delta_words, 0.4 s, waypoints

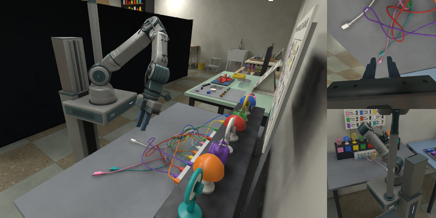R -78 360 602, -29 92 -25, 64 0 -77, 26. Camera 526, 2 42 91, 100 -4 0

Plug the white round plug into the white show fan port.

R left 27 down 54 away 63 cw 38
